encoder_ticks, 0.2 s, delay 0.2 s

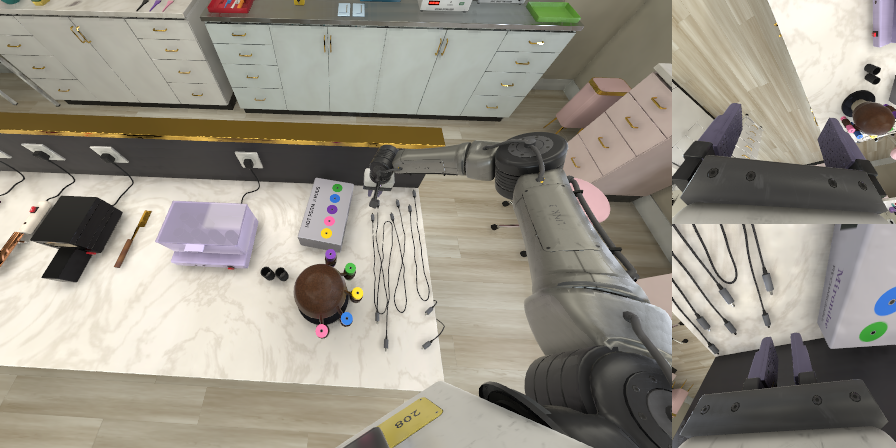R joints 78 46 -112 77 -96 54 -114, 577 -358 136, 9 -1 -100, 49 87 4, 20. L joints 32 113 -26 128 110 -84 51, 300 470 480, 0 0 -100, 42 -91 0, 94. Torso joints 571. Base. Head -26 64. Camera 216 -27 820, 40 -19 -90, -44 -90 0
2938,2569,769,2928,952,2665,747,20,2412,3330,1747,3505,3295,1093,2627,94,571,0,0,2048,1753,2775

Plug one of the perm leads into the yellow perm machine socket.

2872,2551,771,2815,957,2612,684,20,2412,3329,1747,3505,3295,1093,2628,94,572,0,0,2048,1753,2775
